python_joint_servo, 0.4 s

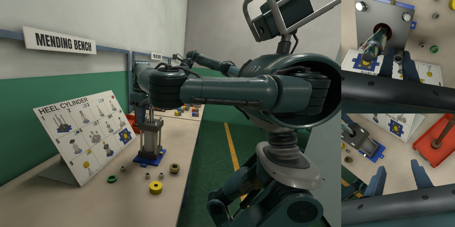R joints 104 74 -88 117 -78 63 -2, 468 -240 309, 45 45 -77, 71 -71 0, 49. L joints 89 18 -84 77 -92 95 -123, 522 63 192, 0 0 -100, 3 100 0, 17. Torso joints 401. Base. Camera 255 674 430, 22 -93 -30, -97 -24 5
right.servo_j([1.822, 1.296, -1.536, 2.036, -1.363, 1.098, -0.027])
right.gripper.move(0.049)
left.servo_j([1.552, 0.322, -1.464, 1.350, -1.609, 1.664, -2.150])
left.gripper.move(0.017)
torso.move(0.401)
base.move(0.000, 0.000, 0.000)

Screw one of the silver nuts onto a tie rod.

right.servo_j([1.821, 1.296, -1.537, 2.035, -1.363, 1.097, -0.029])
left.servo_j([1.559, 0.313, -1.472, 1.335, -1.607, 1.668, -2.616])
left.gripper.move(0.027)
